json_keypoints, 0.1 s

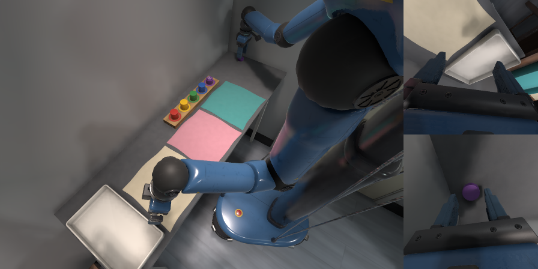R 533 -532 44, 0 0 -100, 0 100 0, 52. L 311 444 158, 27 19 -95, -56 83 0, 94. Base. Camera 107 490 748, 33 -46 -83, -82 -58 -1
{"right": {"points": [533.2, -531.1, 163.7, 533.2, -567.5, 43.9, 533.1, -495.6, 43.6]}, "left": {"points": [279.1, 421.7, 271.4, 279.0, 491.2, 158.2, 343.2, 397.0, 157.8]}, "base": [0.0, 0.0, 0.000]}

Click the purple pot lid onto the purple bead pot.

{"right": {"points": [533.1, -531.3, 154.5, 533.3, -567.6, 34.6, 533.2, -495.7, 34.4]}, "base": [0.0, 0.1, 0.000]}
